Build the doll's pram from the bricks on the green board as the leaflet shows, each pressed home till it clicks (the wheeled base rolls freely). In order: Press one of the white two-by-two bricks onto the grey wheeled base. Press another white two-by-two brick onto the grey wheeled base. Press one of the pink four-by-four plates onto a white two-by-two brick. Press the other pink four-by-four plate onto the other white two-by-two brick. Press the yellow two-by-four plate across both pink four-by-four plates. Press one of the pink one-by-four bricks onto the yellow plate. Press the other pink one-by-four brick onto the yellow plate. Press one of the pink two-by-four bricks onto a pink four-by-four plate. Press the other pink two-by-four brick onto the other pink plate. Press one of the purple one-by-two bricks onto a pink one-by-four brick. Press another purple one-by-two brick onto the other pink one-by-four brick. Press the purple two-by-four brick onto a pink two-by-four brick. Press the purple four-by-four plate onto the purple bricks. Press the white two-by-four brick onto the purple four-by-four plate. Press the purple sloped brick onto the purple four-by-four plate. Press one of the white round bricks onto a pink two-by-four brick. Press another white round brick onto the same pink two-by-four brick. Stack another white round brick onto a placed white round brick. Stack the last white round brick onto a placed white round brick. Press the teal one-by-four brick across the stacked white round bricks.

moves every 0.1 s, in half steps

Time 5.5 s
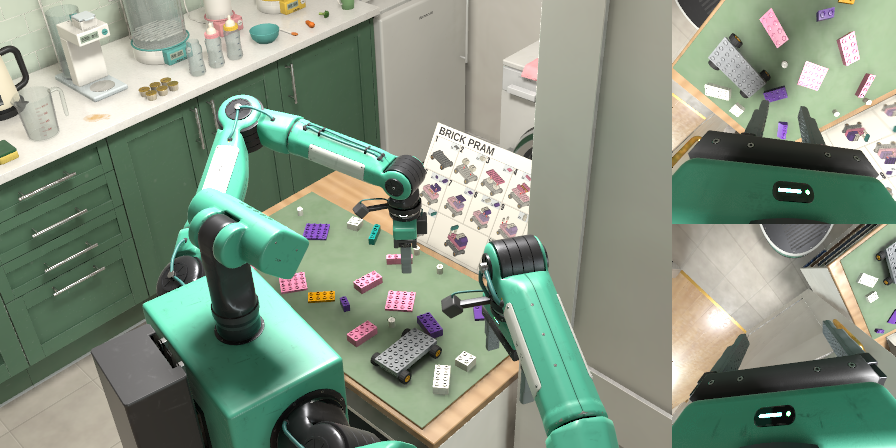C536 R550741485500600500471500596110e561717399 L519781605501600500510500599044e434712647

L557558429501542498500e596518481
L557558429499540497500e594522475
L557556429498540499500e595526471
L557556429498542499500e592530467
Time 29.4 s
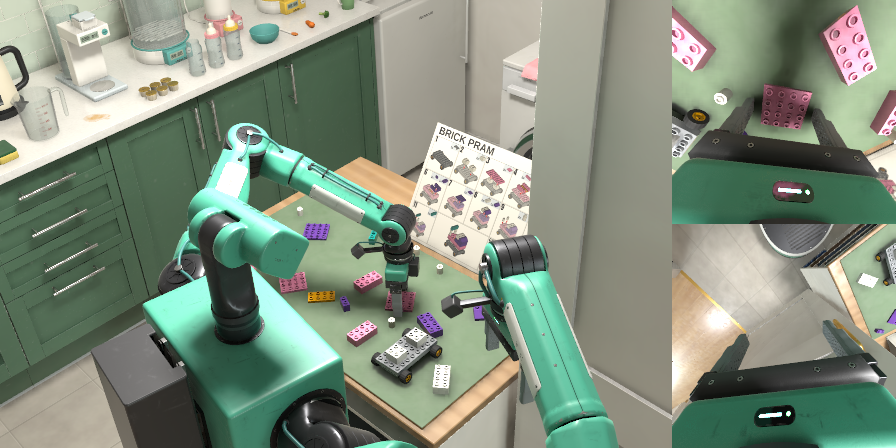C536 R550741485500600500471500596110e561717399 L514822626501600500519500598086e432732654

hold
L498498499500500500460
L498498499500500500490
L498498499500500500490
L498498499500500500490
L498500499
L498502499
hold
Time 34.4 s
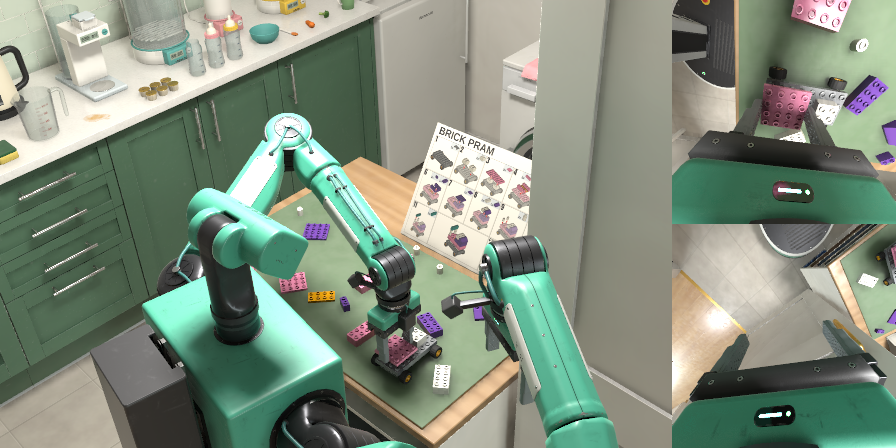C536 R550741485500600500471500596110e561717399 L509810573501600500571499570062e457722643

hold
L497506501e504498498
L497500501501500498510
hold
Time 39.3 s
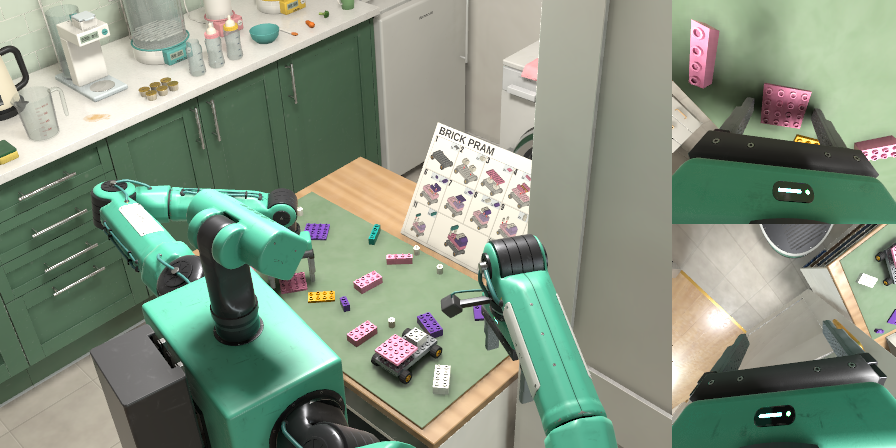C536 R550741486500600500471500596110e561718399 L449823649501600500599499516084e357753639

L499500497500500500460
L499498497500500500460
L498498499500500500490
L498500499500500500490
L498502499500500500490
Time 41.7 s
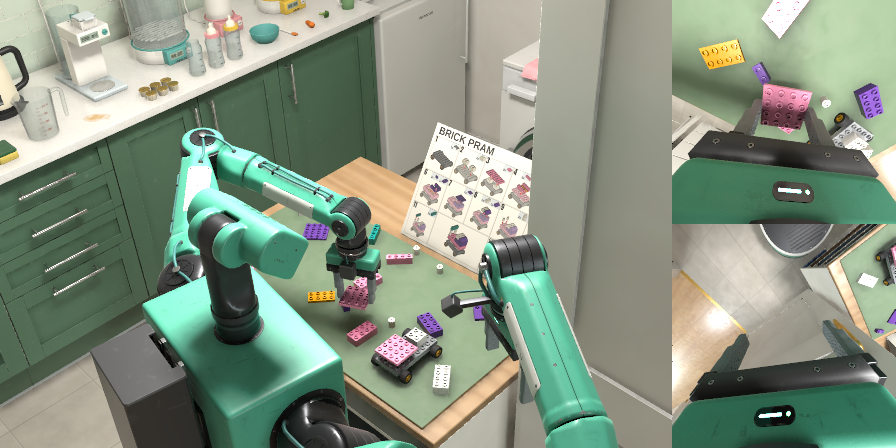C536 R550741486500600500471500596110e561717399 L491807612501600500593499462063e411733656

L578482427500532500500e623468490
L578480427498532499500e619472480
L577482429498530499500
L572486435499528497500
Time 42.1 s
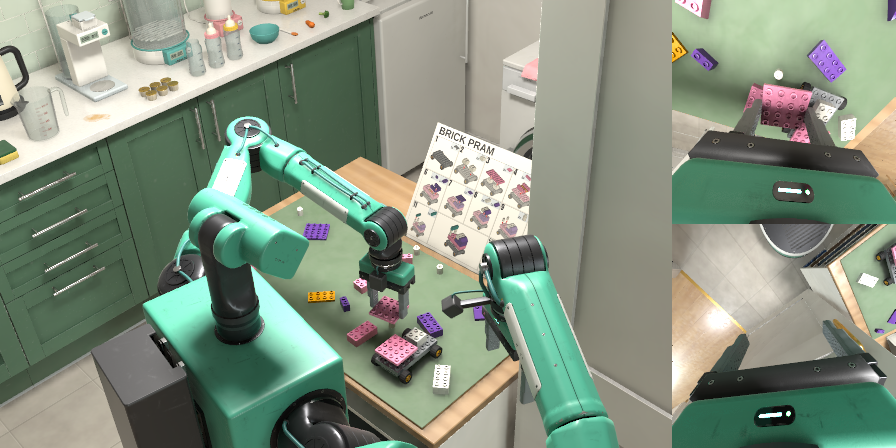C536 R550741485500600500471500596110e561717399 L509803596500600500581500441063e437727652

L563492442501524498500
L547504458501518498500
L532514472498512499500e547504483
L515518486498506499500
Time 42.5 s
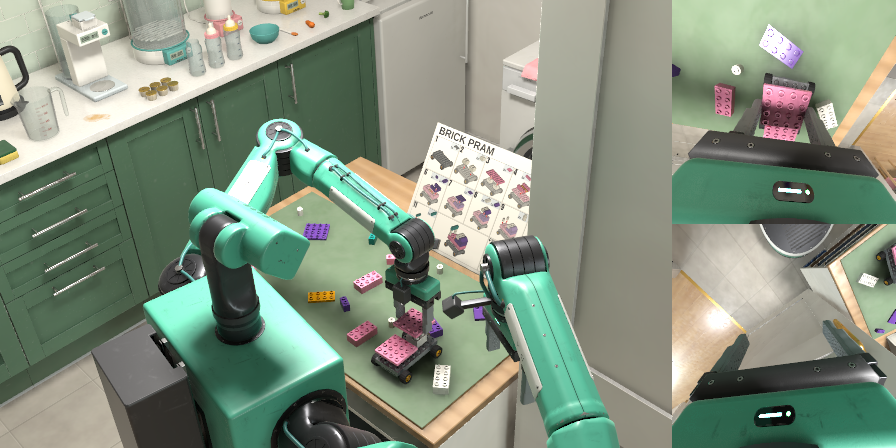C536 R550741485500600500471500596110e561717399 L520804586500600500572499430063e453727646

L503514495
L498508499501502498500
hold
hold
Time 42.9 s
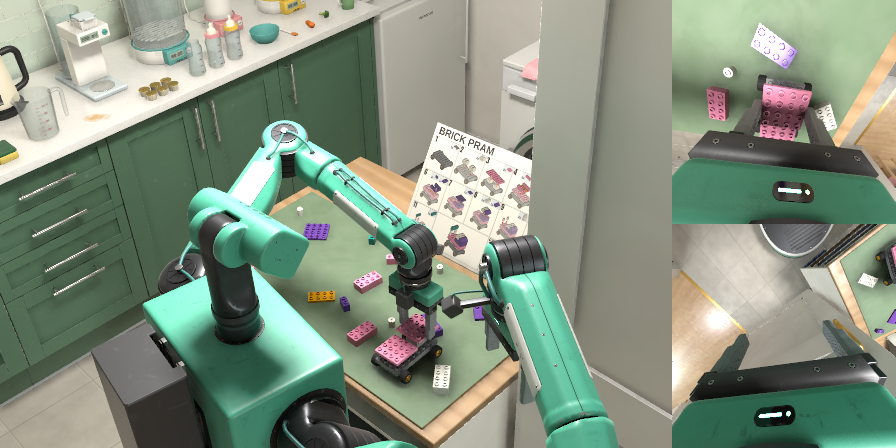C536 R550741485500600500471500596110e561717398 L521806585501600500571499429063e454728646

hold
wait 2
L496498502
L494498503
L495498501
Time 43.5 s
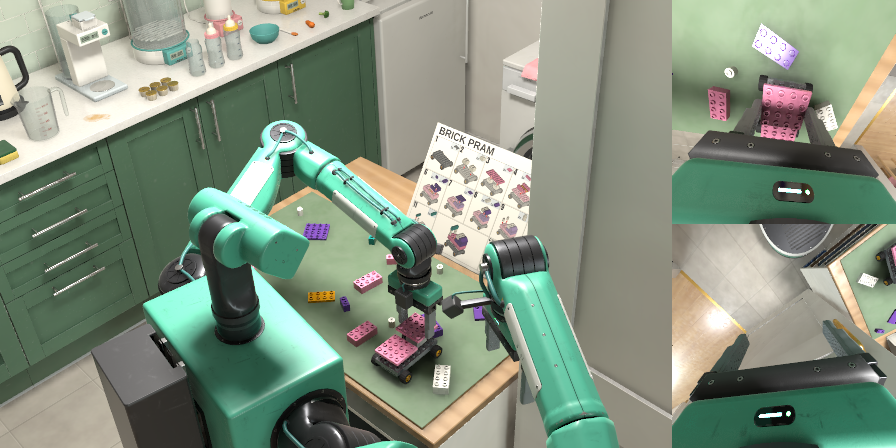C536 R550741485500600500471500596110e561717398 L521806585501600500571499429063e454728646

hold
hold
L498504499
L499508497499500502500
L498508496
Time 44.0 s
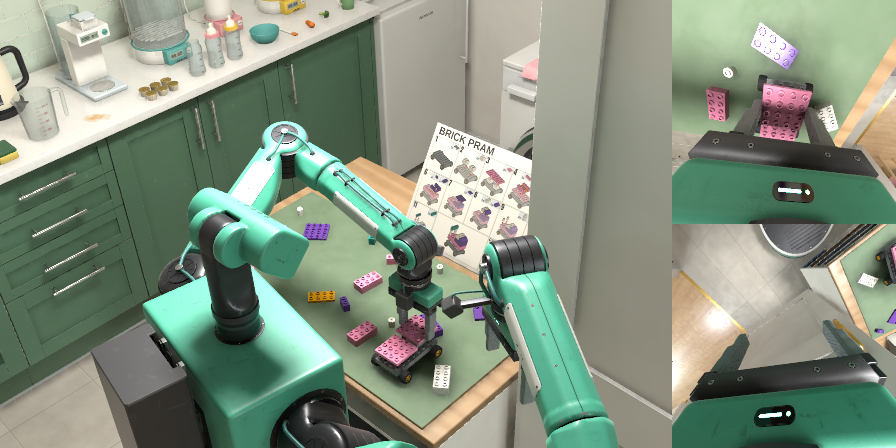C536 R550741485500600500471500596110e561717398 L521807585500600499571499429063e454728646

L497506498
L496506500
L496506500
L497506498
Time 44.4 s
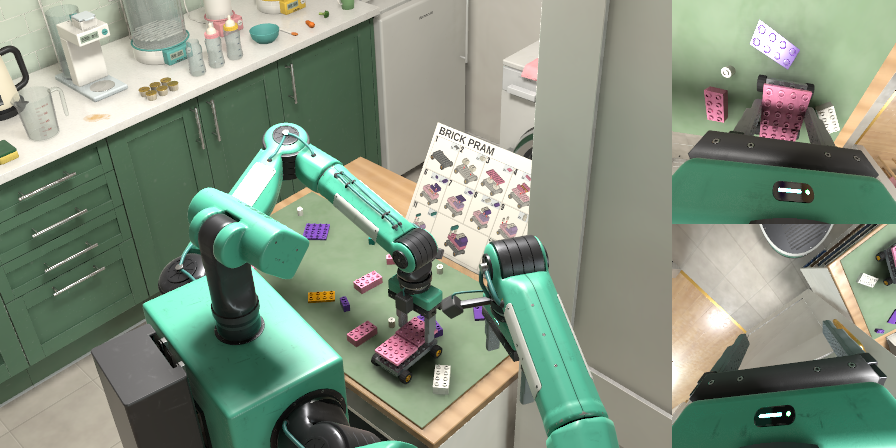C536 R550741485500600500471500596110e561717398 L520809585500600499571499429063e455729646

L497506498
L497506501
L497512501
L497516501
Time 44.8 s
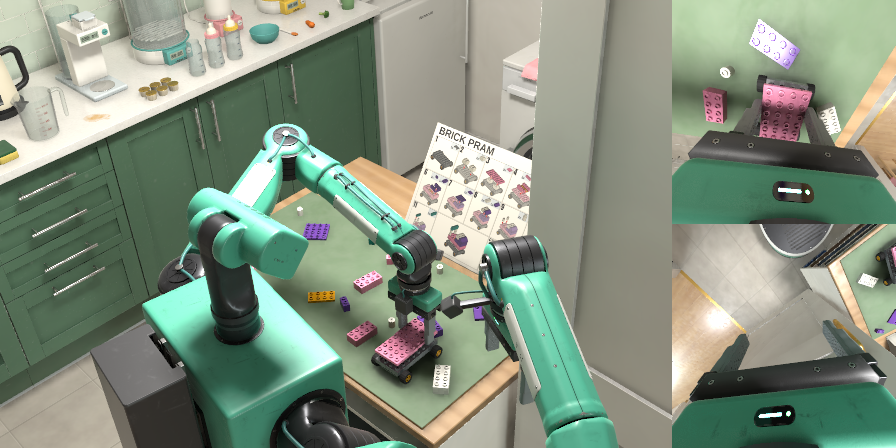C536 R550741485500600500471500596110e561717399 L520810585501600500571499429063e455730646

L497516501
hold
hold
L497506501
L498500499499500502510
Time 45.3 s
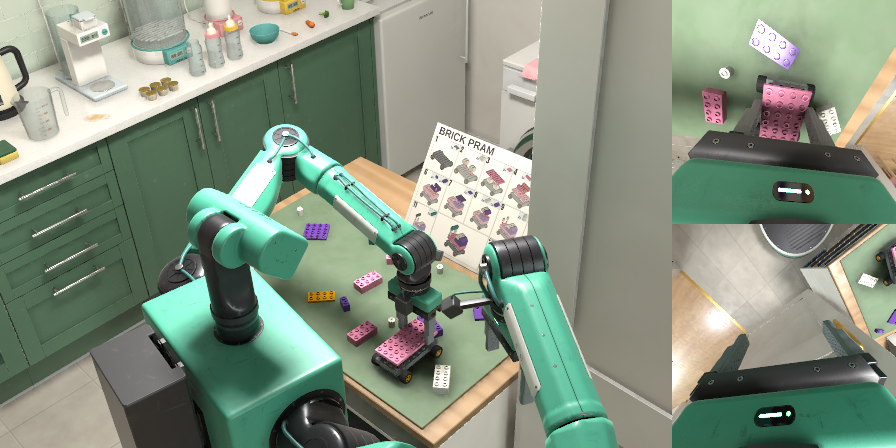C536 R550741485500600500471500596110e561717399 L520810585501600500571499429063e455730646

L497498498
L497498498500500500500
hold
L497492501
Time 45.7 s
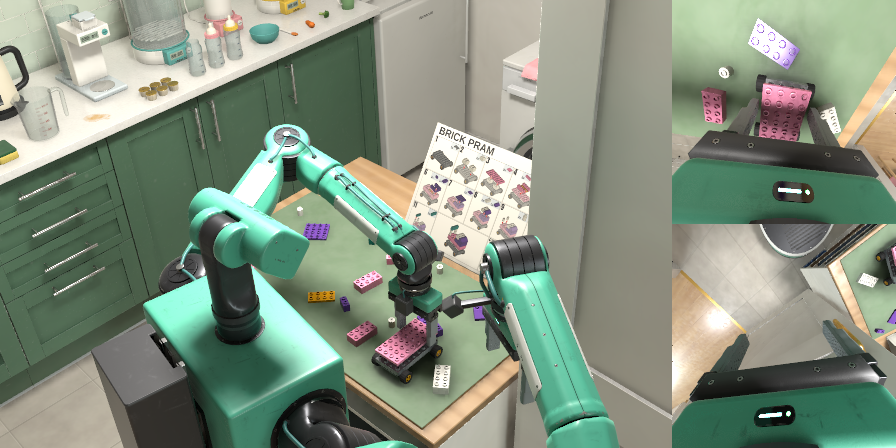C536 R550741485500600500471500596110e561717399 L520810584500600499571499429073e455730646

L495478504500498500500
L487462511500496500500
L464464530500486500500e454480513
L442474550500476500490e422486524
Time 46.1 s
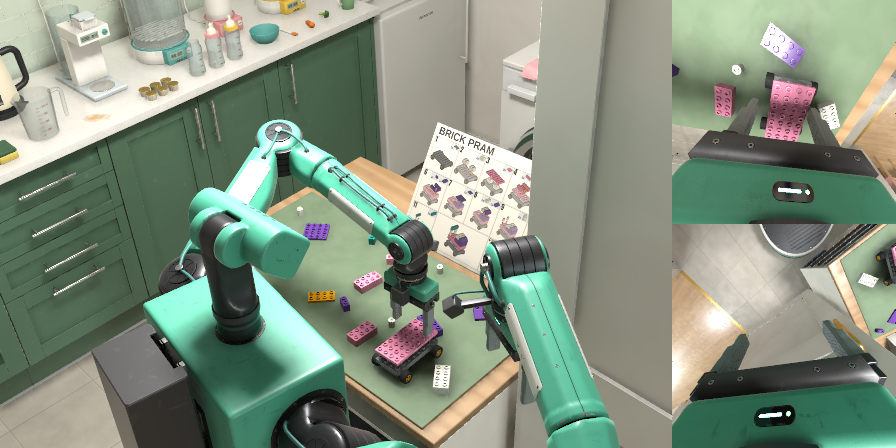C536 R550741485500600500471500596110e561717399 L517804588500600499574499433073e449727648

L426488566500470500500e400500530
L419498574500466500500e389512529
L416508574500464500500e382522525
L416512574500464500500e380524517
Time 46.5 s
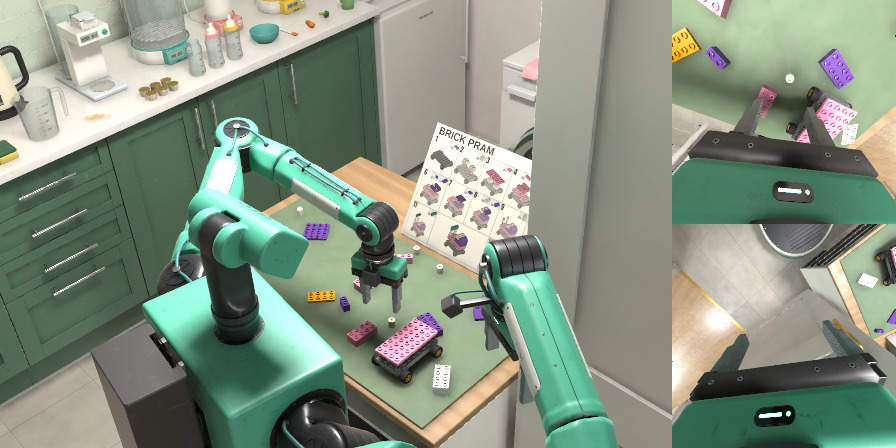C536 R550741485500600500471500596110e561718398 L501803603501600499588499453063e425729654

L416514574502466501500
L417516573502466501500
L417516573500466500500
L420516572499466502500
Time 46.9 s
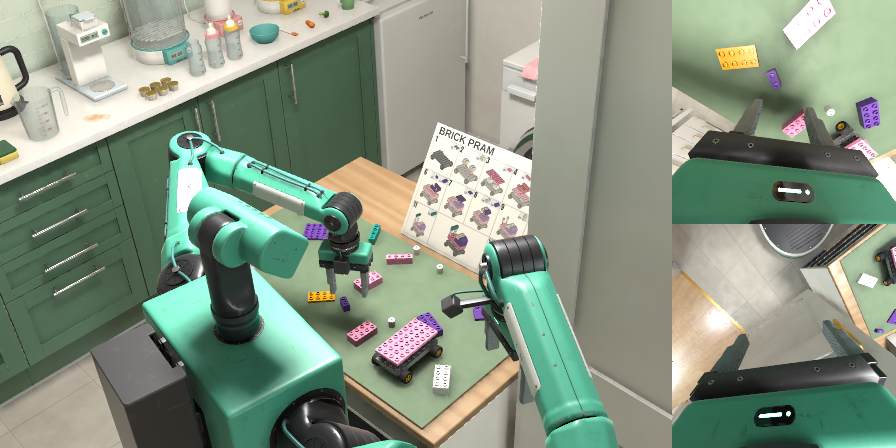C536 R550741485500600500471500596110e561717398 L483807620501600499597498478063e397737655

L426516566501468503500
L434518559502472501500
L453524542502480501500
L470528524502488501500
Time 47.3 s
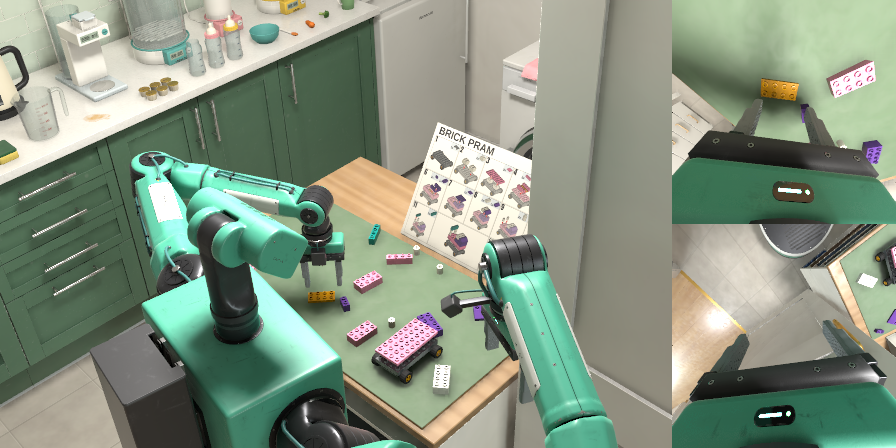C536 R550741485500600500471500596110e561717399 L469812632501600499600499498063e378744650

L487524511502494501500
L495516504
L498506499500500500500
hold
